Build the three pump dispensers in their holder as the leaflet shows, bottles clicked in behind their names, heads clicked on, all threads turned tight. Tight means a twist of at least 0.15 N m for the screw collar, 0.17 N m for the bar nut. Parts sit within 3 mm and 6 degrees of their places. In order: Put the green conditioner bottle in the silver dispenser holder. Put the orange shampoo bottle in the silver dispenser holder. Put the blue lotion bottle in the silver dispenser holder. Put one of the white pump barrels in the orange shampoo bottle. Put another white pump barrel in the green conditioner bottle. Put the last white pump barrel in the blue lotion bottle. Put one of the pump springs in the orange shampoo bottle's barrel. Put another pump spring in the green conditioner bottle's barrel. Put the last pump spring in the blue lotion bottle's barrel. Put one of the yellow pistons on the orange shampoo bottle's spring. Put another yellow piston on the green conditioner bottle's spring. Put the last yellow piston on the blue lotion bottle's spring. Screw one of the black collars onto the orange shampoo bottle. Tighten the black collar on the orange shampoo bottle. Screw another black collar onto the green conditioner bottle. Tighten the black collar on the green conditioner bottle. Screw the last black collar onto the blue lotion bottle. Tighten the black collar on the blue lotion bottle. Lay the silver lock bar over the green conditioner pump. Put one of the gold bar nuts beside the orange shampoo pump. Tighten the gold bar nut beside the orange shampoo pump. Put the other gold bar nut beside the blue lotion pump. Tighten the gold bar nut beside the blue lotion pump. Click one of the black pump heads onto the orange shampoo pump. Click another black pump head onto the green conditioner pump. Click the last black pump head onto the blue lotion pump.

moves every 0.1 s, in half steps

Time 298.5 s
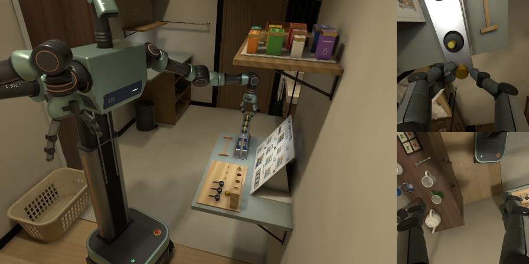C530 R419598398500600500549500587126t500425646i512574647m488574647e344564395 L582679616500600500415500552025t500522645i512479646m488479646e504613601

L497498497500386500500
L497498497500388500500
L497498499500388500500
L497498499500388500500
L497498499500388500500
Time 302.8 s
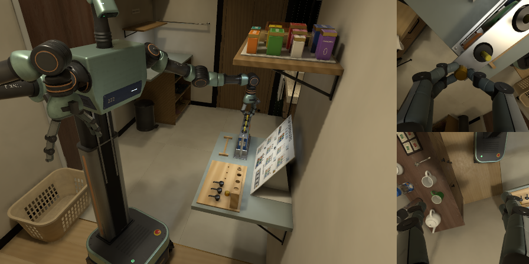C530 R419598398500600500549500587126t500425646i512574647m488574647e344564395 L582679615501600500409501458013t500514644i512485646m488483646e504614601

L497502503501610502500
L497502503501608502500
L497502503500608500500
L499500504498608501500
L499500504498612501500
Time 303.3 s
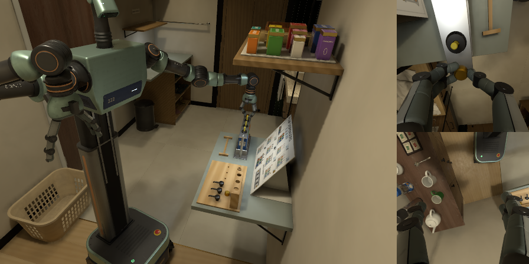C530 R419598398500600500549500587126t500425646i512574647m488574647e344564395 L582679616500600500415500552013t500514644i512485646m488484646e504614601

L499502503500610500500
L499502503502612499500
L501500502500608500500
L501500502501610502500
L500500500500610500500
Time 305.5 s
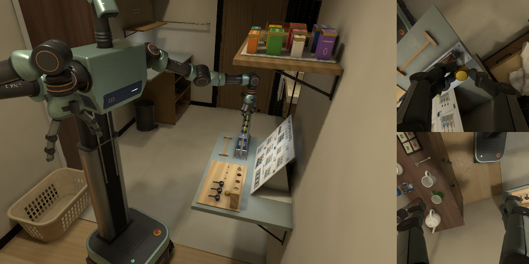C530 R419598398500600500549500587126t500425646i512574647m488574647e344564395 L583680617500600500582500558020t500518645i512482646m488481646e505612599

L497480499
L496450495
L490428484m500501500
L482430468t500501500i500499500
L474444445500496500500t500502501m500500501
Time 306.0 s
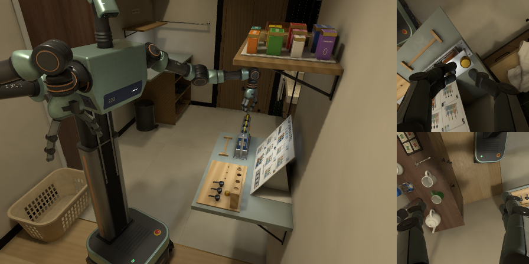C530 R419598398500600500549500587126t500425646i512574647m488574647e344564395 L582668613500600500582500558021t500519644i512481646m488481646e502614604

L466464423500492500500i500499501
L461482408498490501500t500502501
L459498400498488501500i500499500
L457510394498488501500
L457516394498488501500
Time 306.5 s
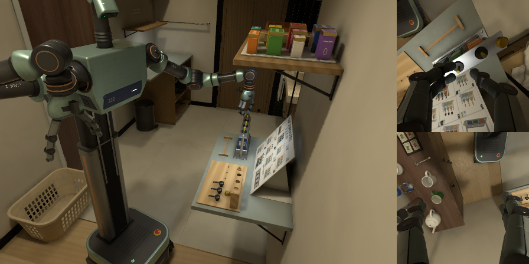C530 R419598398500600500549500587126t500425646i512574647m488574647e344564395 L572665589501600501576499565024t500521645i512480646m488480647e496622606

L455520395498486501500
L459520400500486500500
L457522396500488500500
L458520398498488501500
L457522396497488499500
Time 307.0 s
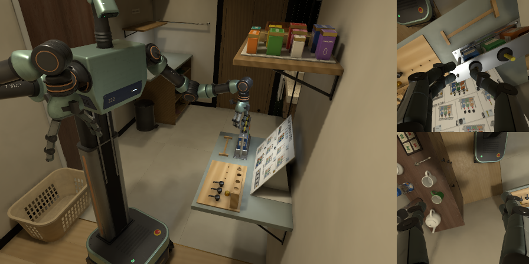C530 R419598398500600500549500587126t500425646i512574647m488574647e344564395 L562670562501600500568499573024t500521645i512480646m488480647e492635593

L459522396499486496500
L460524398499486496500
L460524399499488498500
L462526399498488501500
L463526396499488504500
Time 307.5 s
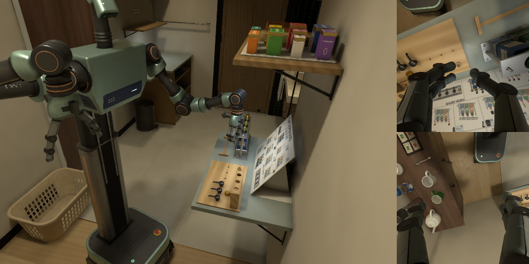C530 R419598398500600500549500587126t500425646i512574647m488574647e344564395 L552677535503600500559499581024t500521645i512480646m488480647e484646570

L466530397501488504500
L469530401501488502500
L471536400501488502500
L475538399498486501500
L480542401497488499500
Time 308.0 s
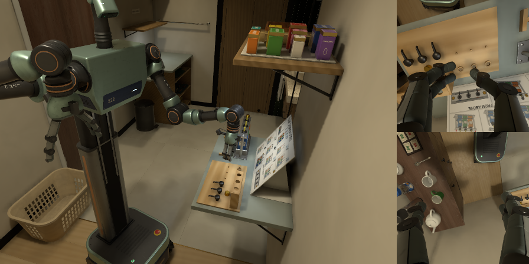C530 R419598398500600500549500587126t500425646i512574647m488574647e344564395 L544686507500600500549500587024t500521645i512480646m488480647e477646545

L484548402499488498500
L490552404500488500500
L493556407500486500500
L493558420497488499500
L494556441497492499500
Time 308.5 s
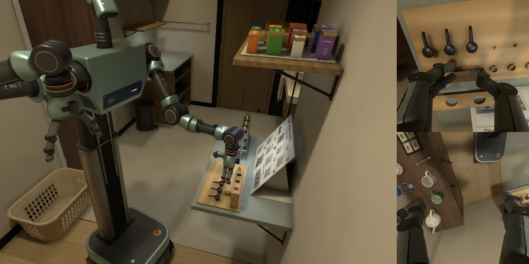C530 R419598398500600500549500587126t500425646i512574647m488574647e343564395 L542699484500600501540499592024t500521645i512480646m488480647e477638529

L497542467
L499520490499498498500
hold
hold
L499498503498500501500
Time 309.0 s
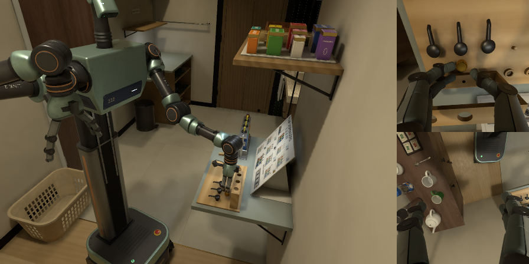C530 R419598398500600500549500587126t500425646i512574647m488574647e343564395 L541706478501600501537499593024t500521645i512480646m488480647e479635526

hold
hold
L501516502t500502500i500498500m500498500
L501532502
L501536502
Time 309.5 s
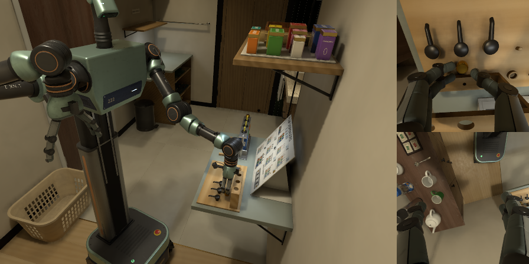C530 R419598398500600500549500587126t500425646i512574647m488574647e344564395 L541710477500600500537500593027t500522645i512479646m488479647e481634526

L499530503
L499514503
hold
hold
hold
hold
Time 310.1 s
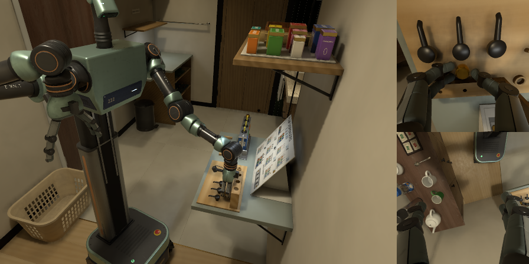C530 R419598398500600500549500587126t500425646i512574647m488574647e344564395 L541714477500600500537500593028t500523645i512478646m488478647e482632526

hold
L499498504
L500498506
hold
L499498504
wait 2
Lt500495500i500504500m500506500
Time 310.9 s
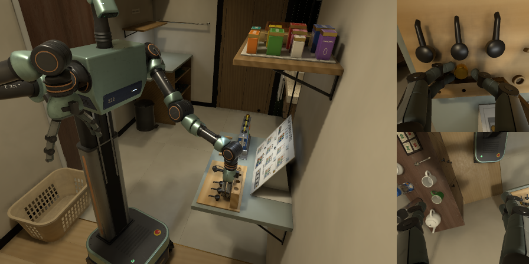C530 R419598398500600500549500587126t500425646i512574647m488574647e344564395 L542714478500600500537500593028t500523645i512478646m488478647e482632526

hold
Lt500495500i500504500m500506500
Lt500495500i500504500m500506499
Lt500495500i500504500m500506499
Lt500499499i500500501m500502499
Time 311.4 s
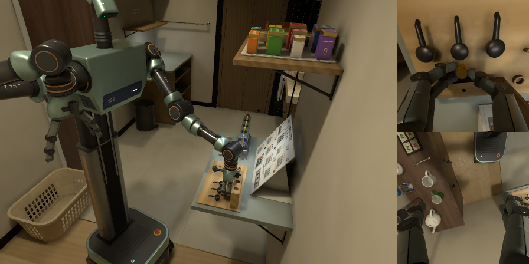C530 R419598398500600500549500587126t500425646i512574647m488574647e344564395 L542714478500600500537500593017t500517646i512482647m488485647e482632526

Lt500494497i500504498m500505498
Lt500488495i500508497m500509497
Lt500484493i500511495m500512495
Lt500485494i500510496
L499478503i500511496m500512495
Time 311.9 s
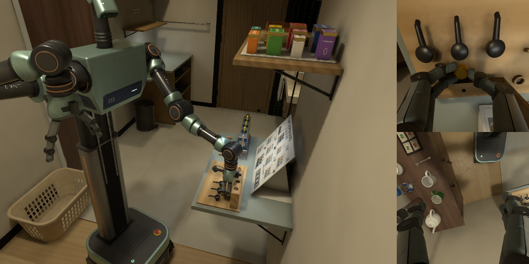C530 R419598398500600500549500587126t500425646i512574647m488574647e344564395 L542714478500600500537500593015t500516645i512483646m488485646e482632526

L499446503m500512496
L497416503
L496398506
L493404515500490500500
L488418532500474500500
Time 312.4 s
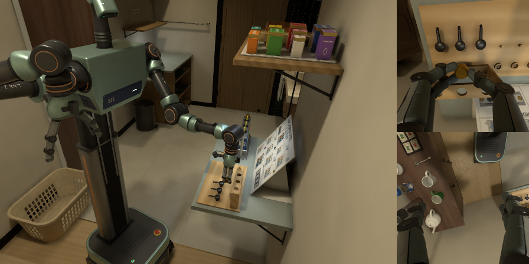C530 R419598398500600500549500587126t500425646i512574647m488574647e344564395 L541692479501600500533500594015t500516645i512483646m488486647e477637527

L482442546501452502500
L478460559501428502500
L477474567503412501500
L480484571503408501500
L491486571502408499500
